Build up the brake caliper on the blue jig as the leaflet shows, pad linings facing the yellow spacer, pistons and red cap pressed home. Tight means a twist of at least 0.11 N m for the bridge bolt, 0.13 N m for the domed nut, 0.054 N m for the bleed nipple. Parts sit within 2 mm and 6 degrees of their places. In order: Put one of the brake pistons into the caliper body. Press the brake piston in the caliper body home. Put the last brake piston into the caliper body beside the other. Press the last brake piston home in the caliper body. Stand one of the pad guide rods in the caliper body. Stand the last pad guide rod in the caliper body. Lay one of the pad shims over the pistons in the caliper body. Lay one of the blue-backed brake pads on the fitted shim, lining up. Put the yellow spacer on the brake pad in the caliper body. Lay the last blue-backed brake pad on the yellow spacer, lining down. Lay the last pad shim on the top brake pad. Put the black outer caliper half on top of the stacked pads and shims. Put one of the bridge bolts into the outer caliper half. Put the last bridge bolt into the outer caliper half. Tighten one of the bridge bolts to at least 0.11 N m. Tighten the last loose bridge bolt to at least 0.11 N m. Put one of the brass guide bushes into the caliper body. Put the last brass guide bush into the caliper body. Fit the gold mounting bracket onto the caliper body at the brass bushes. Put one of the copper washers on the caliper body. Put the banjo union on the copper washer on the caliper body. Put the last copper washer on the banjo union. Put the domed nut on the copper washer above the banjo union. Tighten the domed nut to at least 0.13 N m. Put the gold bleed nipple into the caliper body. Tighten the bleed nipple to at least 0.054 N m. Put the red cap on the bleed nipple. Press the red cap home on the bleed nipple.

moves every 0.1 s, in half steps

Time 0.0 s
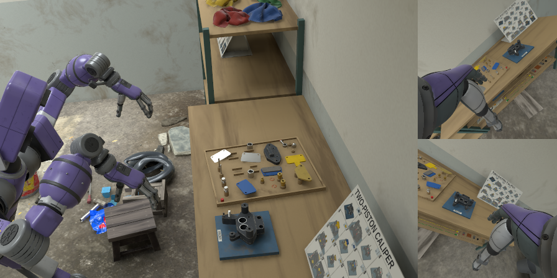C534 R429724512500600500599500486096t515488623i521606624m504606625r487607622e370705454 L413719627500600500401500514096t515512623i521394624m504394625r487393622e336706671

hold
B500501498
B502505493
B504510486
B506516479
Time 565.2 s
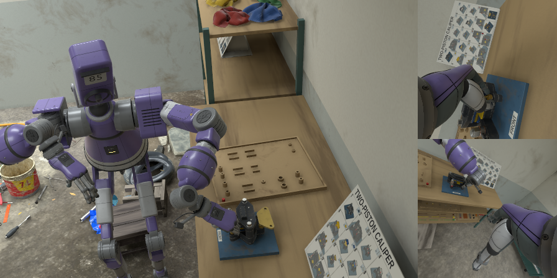C534 R381732536500600500583500444096t515488623i521606624m504606625r487607622e295716562 L497780531528587541413505549008t516470624i516437625m506456568r490460562e484714591

Lt499498500i500502500m500500506r500500506
L502502500502502500500t499495500i500504500r500500503
L502502500502504502500t500496500m500500505
Lt500496500i500504500
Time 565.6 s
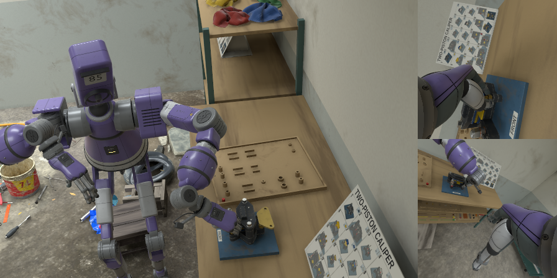C534 R381732536501600500583500444096t515488623i521606624m504606625r487607622e295716562 L497780531529586542414504551003t515467624i516441625m506456574r490460566e484714591

L500500500500506500500t500498499i500502499
L498500502500542498500t501493498i501507498m500500498r500500498
L496500504500584500500t502488496i502512496m500500497r500500497
L495500511500610502500t502485495i502512496
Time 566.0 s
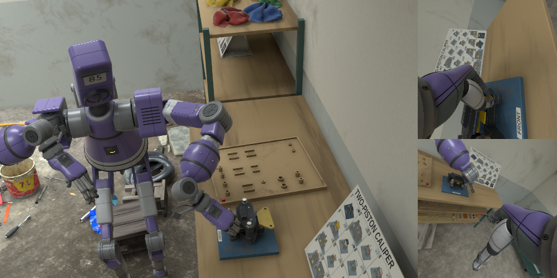C534 R381732536501600500583500444096t515488623i521606624m504606625r487607622e295716562 L497780531543586528440504580001t516466624i516444625m506456572r490460564e489712599

L495500511500614502500t501483495i502512496m500500497r500500497
L497500510500612502500m500500497r500500497
L499500510500606500500t500485495i502513495m500500497
L501500506498568500500m500500497r500500497
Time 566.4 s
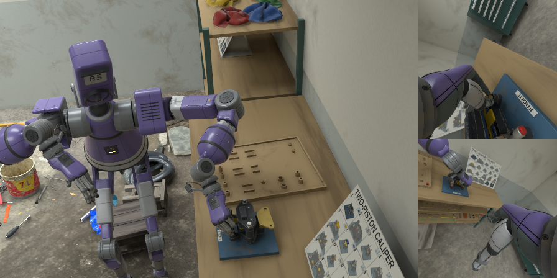C534 R381732536501600500583499444096t515488623i521606624m504606625r487607622e295716562 L497780532550586492510504599000t516464624i516443625m507456569r490460560e502715623

hold
Lm500500497r500499497
hold
Lt500489496i502510496
L502500500500502500500t500496499i501503499m500500501r500501501
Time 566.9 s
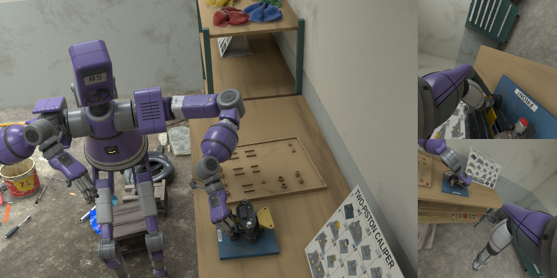C534 R381732536501600500583500444096t515488623i521606624m504606625r487607622e295716562 L497780531549586489515504599000t516465624i516443625m507456566r490459557e503716627

L502500500500496500500t500501500i500499500
L502500496500456500500t500501500e487490455
L501502492500410500500t499502500i499498500
L501502488500384500500t500503500i500498500
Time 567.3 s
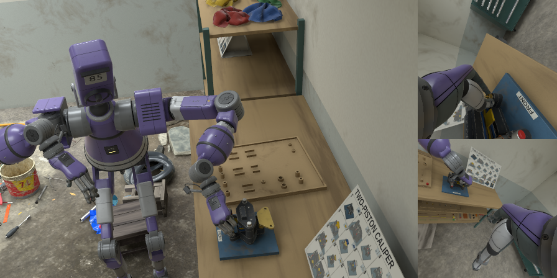C534 R382732536500600500583500444096t515488623i521606624m504606625r487607622e295716562 L497780531550587504485504599004t516467624i516441625m507456567r490460558e500714618

L503498488500382498500t500503500i499498500
L503498492500386498500
L503500494500400498500e430514403
L500500496500436498500i500499500m500500501r500500501
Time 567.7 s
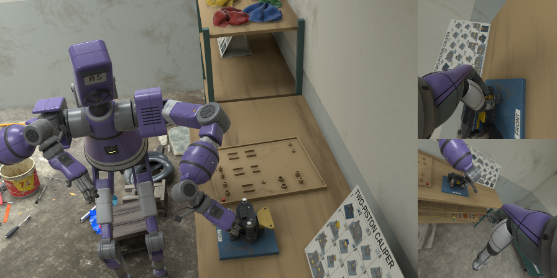C534 R381732536500600500583500444096t515488623i521606624m504606625r487607622e295716562 L497780531533587538419505559007t515470624i515439625m507456567r490460558e486712594

L498500500502476500500i500498500m500500502r500500504
Lr500500505
L500500502500500500500m500500502r500500505
Lm500500502r500500504
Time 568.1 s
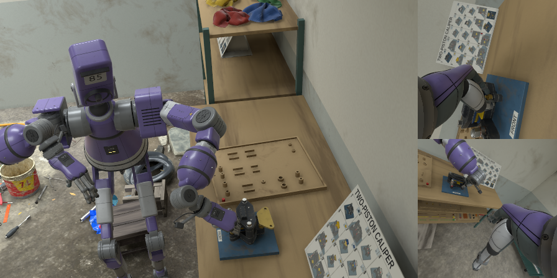C534 R381732536501600500583500444096t515488623i521606624m504606625r487607622e295716562 L497780531528586542413504550008t515470624i516438625m507456569r490460563e484713591

hold
Lt500498500i500502500m499501504
L500500498500502500500t499496500i500504500
L500500498500504500500i500505500
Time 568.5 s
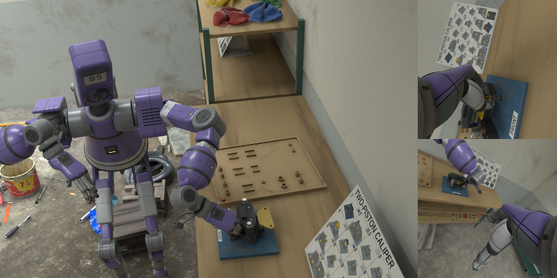C534 R381732536501600500583500444096t515488623i521606624m504606625r487607622e295716562 L497780531529586541414504550004t515467624i516440625m506457573r490460566e484713591

L500500498500502500500t499496500i500504500
L500500500500506500500t500499500i500501500
L498500502500542500500t501494498i501506498m500500499r500500499
L497500506500584500500t502488496i502512496m500500497r500500497
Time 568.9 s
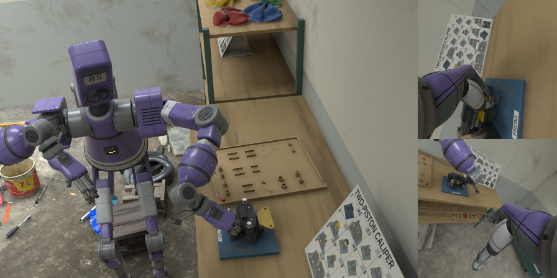C534 R381732536501600500583500444096t515488623i521606624m504606625r487607622e295716562 L497780530537586535426504567002t515467624i516443625m506457573r490460565e486712594

L495500511500608500500t502485495i502514495
L497500510500610502500i502512495m500500497r500500497e572514620
L499500510500610502500t500484495i502513495m500500497r500500497
L501500510498606502500
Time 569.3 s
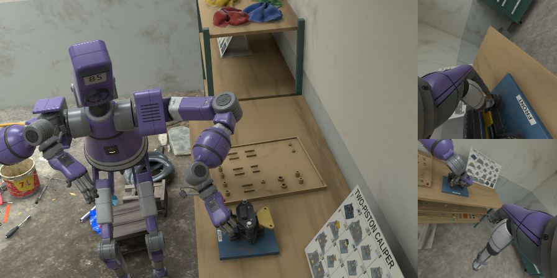C534 R381732536501600500583500444096t515488623i521606624m504606625r487607622e295716562 L496780531550586500493504600000t516466624i516444625m506457570r490460561e500714617

L501500508498568500500m500500497r500500497
L502500502498530500500
L502500498t500486495i503514494m500500497r500499497
hold
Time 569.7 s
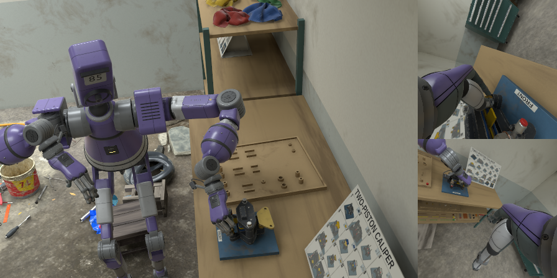C534 R381732536501600500583500444096t515488623i521606624m504606625r487607622e295716562 L496780531549586489515504599000t516465624i517444625m506456567r490460558e503717627

Lt500489496i502510496
L502500500500500500500t500496499i500503499m500500501r500501501
L502500500500494500500t500501500i499499500
L502500496502454500500i499498500
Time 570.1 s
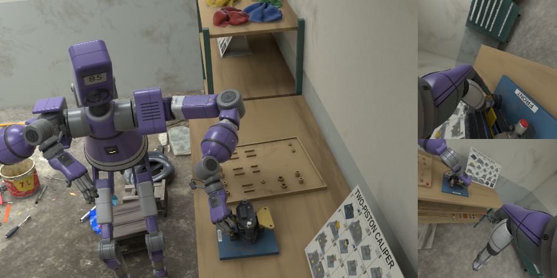C534 R381732536501600500583500444096t515488623i521606624m504606625r487607622e295716562 L497780531549587491511504599002t516467624i516442625m506456567r490460558e503716627

L503502492502410500500t500502500i499498500
L501500488500386498500t500502500i499498500e440472366
L503500488500382498500t500503500i499498500e431490371
L503500490500386498500
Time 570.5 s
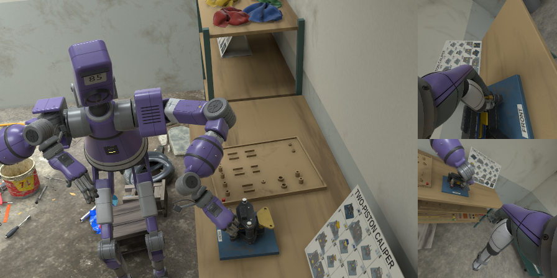C534 R381732536500600500583500444096t515488623i521606624m504606625r487607622e295716562 L497780531541587529437504577007t515470624i516440625m506456567r490460559e493712604

L501500494500400498500
L500498498500438498500i500499500
Lt501499500i500498500m500500502r500500502
L500500500t500499500m500501503r500500504
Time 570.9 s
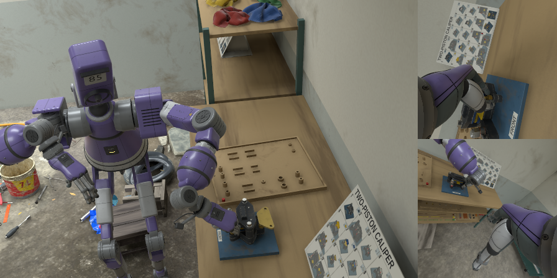C534 R381732536500600500583500444096t515488623i521606624m504606625r487607622e295716562 L497780531528587542413505549007t516470624i516439625m506456568r490460560e483713591

Lm500500505r500500505
Lt500497500i500501500m500500505r500499506
L500500500502502500500t499495500i500503500
L500500502502504502500
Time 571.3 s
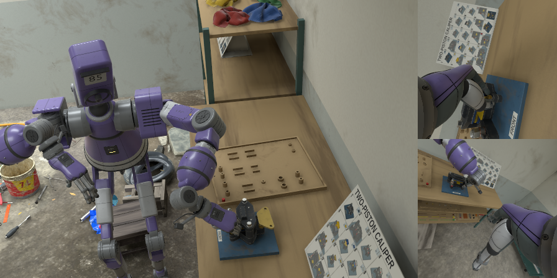C534 R381732536501600500583500444096t515488623i521606624m504606625r487607622e295716562 L497780531529586542414504550004t515467624i516440625m506457574r490460566e483713591

L500500502500502500500t499498500i500503500
L500502502498506500500t500498499i499500500
L498502502500542500500t501493498i501505499m500500499r500500499
L496500504500584500500t502487496i502511496m500500497r500500497
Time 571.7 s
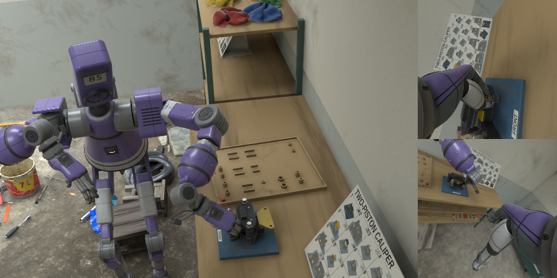C534 R381732536501600500583500444096t515488623i521606624m504606625r487607622e295716562 L497781531536586535426504567002t515466624i516442625m506457573r490459566e486712594

L495498509500608500500t502484495i502513495
L497500510500610502500m500500497r500500497e575514624
L497500510500612502500t500484495i502512496m500500497r500500497
L499500510498606502500m500500497
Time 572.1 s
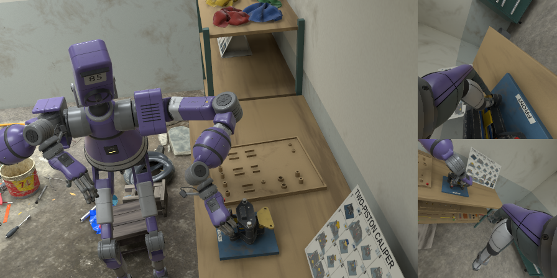C534 R381732536501600500583499444096t515488623i521606624m504606625r487607622e295716562 L496781531550586500494503600000t515464624i516442625m506456570r490459562e500714617

L501500506498568500500m500500497r500500497
L502500500498528500500
Li502514494m500500497r500499497
hold
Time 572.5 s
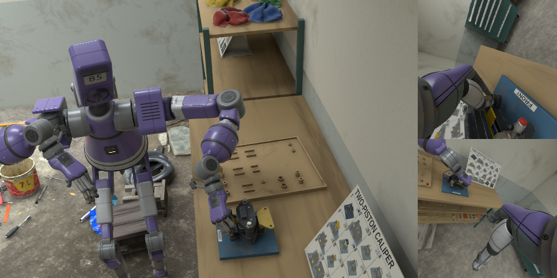C534 R381732536501600500583500444096t515488623i521606624m504606625r487607622e295716562 L496781532549586489515504599000t515465624i516443625m506456567r490459559e503717627

Lt501489496i502509496r500500498
Lt500496499i500503499m500500501r500501501
L502500498500494500500t500501500i500499501m500500502
L502500496500456500500t500501500i500498501
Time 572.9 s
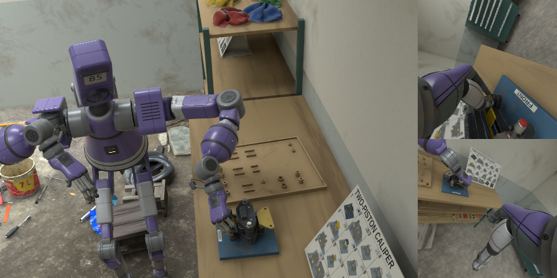C534 R381732536501600500583500444096t515488623i521606624m504606625r487607622e295716562 L497781532549587491511504599002t515466625i516441625m506456567r490459559e503717627

L503500492500410500500t500501500i500498500
L501500488500384500500t500502500i500498500
L503500488500378498500t500503500i499497500e426482364
L503500490502384498500t501502500i500498500e421502376
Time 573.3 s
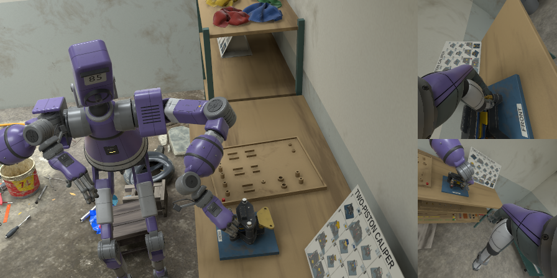C534 R381732536500600500583500444096t515488623i521606624m504606625r487607622e295716562 L497781531541587528438504578007t514469625i516439625m506456568r490459559e493711604

L503500494502398498500e428516400
L500498496500436498500
Lm500500502r500500502
Li499499500m500501503r500500504
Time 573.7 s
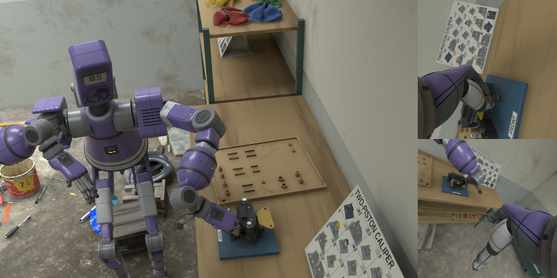C534 R381732536500600500583500444096t515488623i521606624m504606625r487607622e295716562 L497780531528586542413504549007t515469625i516438625m506456569r490460560e483713591

Lm500500505r500500505
Lt500496500i500501500m500500505r500500505
L500500500500502500500t500494500i500504501
L502500502500504500500
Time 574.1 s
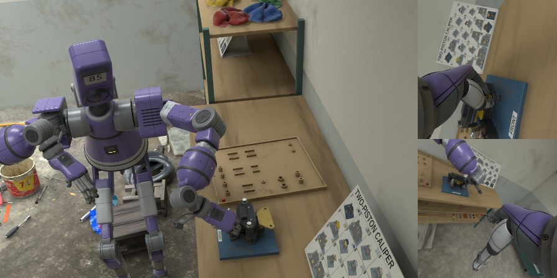C534 R381732536501600500583500444096t515488623i521606624m504606625r487607622e295716562 L497780531529586541414505550003t515466625i516439626m507456574r490460566e483713591

L502500502500502500500i500505500
L502500500500506500500t500495498i500503498
L498502502500542500500t499497499i500503499
L497502506500584500500
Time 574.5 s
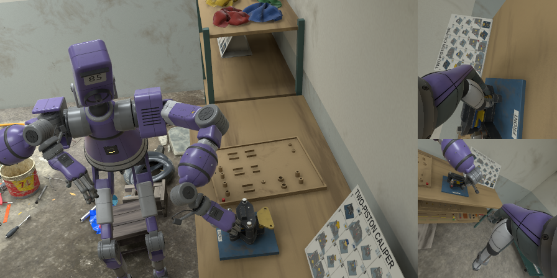C534 R381732536501600500583500444096t515488623i521606624m504606625r487607622e295716562 L497780531536586535425505566002t515466625i516442625m507456574r490460566e486712594

L495500511500606502500t500496499i500501500
L497500510500614502500t501491497i501507497m500500499r500500499
L497502510500614502500t501485495i502512495m500500497r500500497e568530635
L499500510500606500500t501484494i503514494
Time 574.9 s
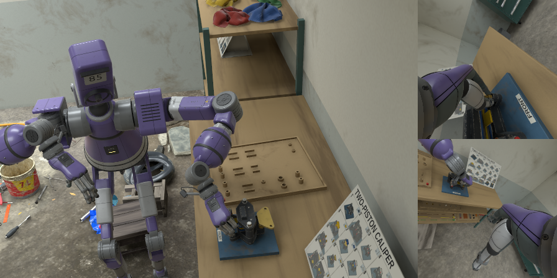C534 R381732536501600500583500444096t515488623i521606624m504606625r487607622e295716562 L497781531550587500494503600000t515464624i516442625m507456573r490459564e500713618

L501498506498568500500t501484495i502514495m500500497r500500497
Li502515495m500500497r500500497
Lm500500497
Lm500500497r500500497
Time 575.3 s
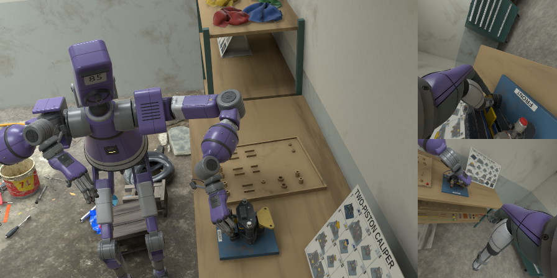C534 R381732536501600500583500444096t515488623i521606624m504606625r487607622e295716562 L497780531549586489515504599000t515465624i516443625m507456569r490459561e503717627

L500500500t501488496i502511496
L500500500500502500500t500496499i500503499m500500501r500500501
L500500500500496500500t500501500i500499500
L500500496500456500500t500501500i500498500
L501502490500410500500t500502500i500498500
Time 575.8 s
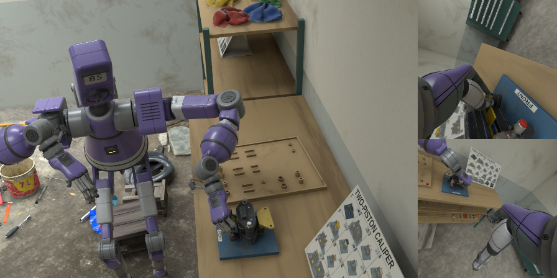C534 R382732536500600500583500444096t515488623i521606624m504606625r487607622e295716562 L497780532550587494504504600003t515466625i516440626m507456570r490459561e502716624

L501502488500384500500t500503500i500498500
L503500490500382498500t500503500i499497500
L503498492502384498500t501503500e424500380
L503500494502400498500
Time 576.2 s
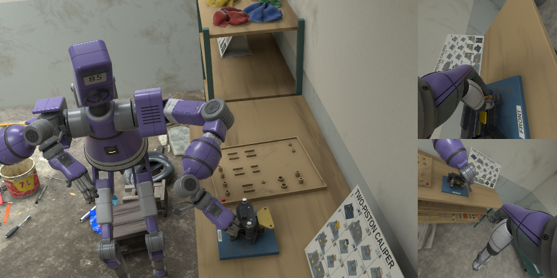C534 R381732536500600500583500444096t515488623i521606624m504606625r487607622e295716562 L497780531538587532431504572007t515470625i515438625m507456570r490459561e489711599

L500502496502436498500
L500500498500474498500t500500499m500500502r500500502
Lt500499500r500500503
Li500499500r500500504
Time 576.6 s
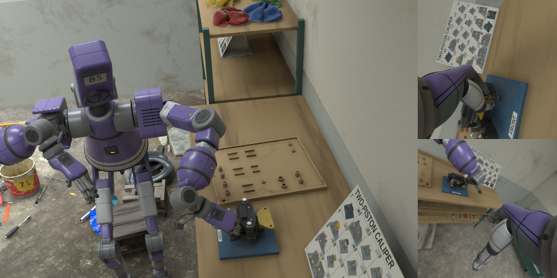C534 R381732536500600500583500444096t515488623i521606624m504606625r487607622e295716562 L497780531528586542413505549008t515470624i515437625m507456571r490460563e483713591

Lt500498500i501503500m499500503r500500503
L500500500500502500500t500495500i501505500
L500500500500504502500t500494500
L500498502500502500500i500504500m500500501
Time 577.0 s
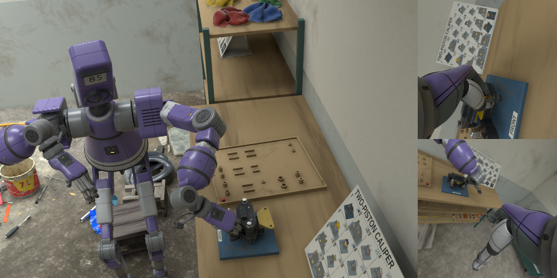C534 R381732536501600500583500444096t515488623i521606624m504606625r487607622e295716562 L497781531528586541414504550003t515467625i516441626m506456574r490460566e484713591

L500500500500506500500t500497499i500504499
L498500502500544500500t500493497i501508497m500500498r500500498
L497500506500584500500t501491496i502510496m500500497r500500497
L495500511500608500500t502488496i502510496
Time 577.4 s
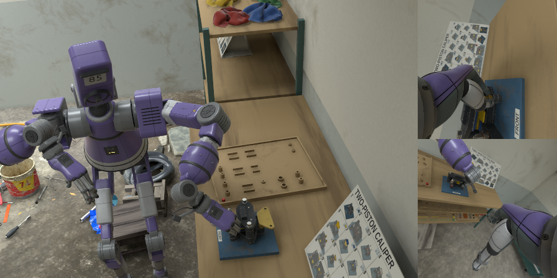C534 R381732536501600500583500444096t515488623i521606624m504606625r487607622e295716562 L497780531540586532432504573001t515466624i516443625m506456573r490459564e489711599

L495500511500612502500t501487496i502511496m500500497r500500497
L495500511500614502500t500486495i502513495m500500497r500500497e568528635
L497500510500604502500t500486495i502514495m500500497e550538621
L499498506498568500500m500500497r500500497
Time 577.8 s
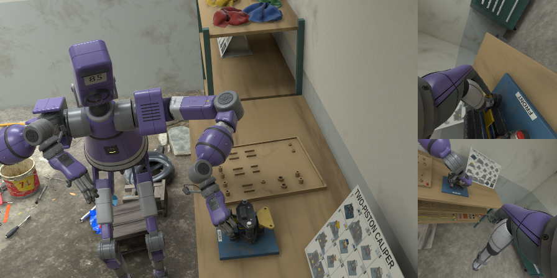C534 R382732536501600500583500444096t515488623i521606624m504606625r487607622e295716562 L497781531550586496502503600000t516464624i517443625m506456569r490459561e502715623

Lm500500497
Lt500490497i502513495m500500497r500499497
Lt500494498i501508497m500500497
Lt500496499i500504498
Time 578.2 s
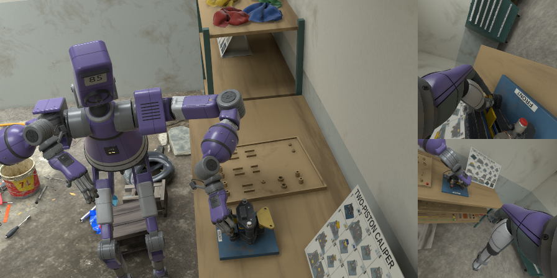C534 R381732536501600500583500444096t515488623i521606624m504606625r487607622e295716562 L497780531549586489515504599001t515465624i517443625m506456566r490459558e503717627

L500500502500502500500t500498500i500501500m500500501r500501501
L500500500500496500500t500499500i500499500
L500500496502456500500t500501500i500499500
L501500492502410500500i500499500
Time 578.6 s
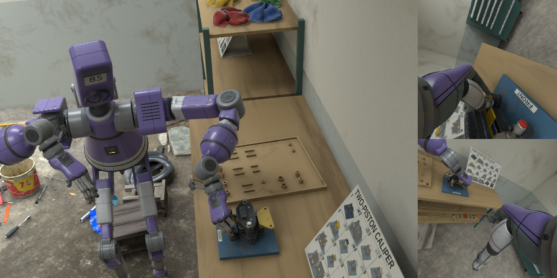C534 R382732536500600500583500444096t515488623i521606624m504606625r487607622e295716562 L497780532550587495504504600003t515466624i516441625m506456566r490460558e502715624

L503500488500386500500t500503500i500499500
L505500487500378498500i500498500e428486365
L505500491500384498500
L501500494500400498500t501500499i500499500
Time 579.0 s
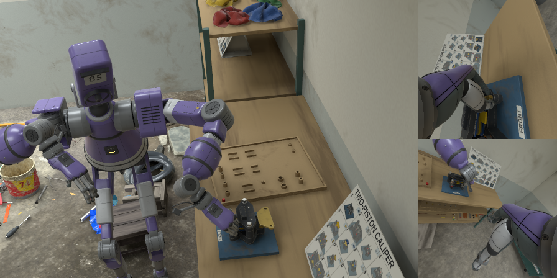C534 R381732536500600500583500444096t515488623i521606624m504606625r487607622e295716562 L497781531538587532430504571007t515469624i516439625m506456567r490460558e489712598

L500500498500438498500
Li499499500m500500502r500500502
L500500502502496500500t499500501i499498500r500500505
Lm500500502r500500505
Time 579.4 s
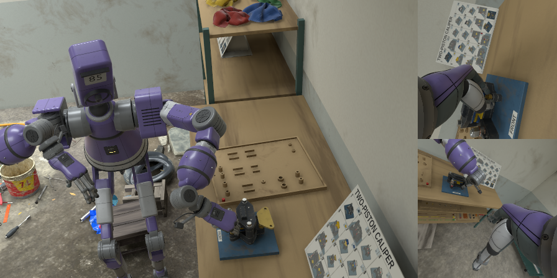C534 R381732536500600500583500444096t515488623i521606624m504606625r487607622e295716562 L497780531528586542413504549007t516469624i516438625m506456568r490460560e483713591

Lt500500501m500500502r500500505
Lt500498500i500503500m500501506r500500504
L502500498500502498500t500494500i500505500
L502500498498504498500r500500501
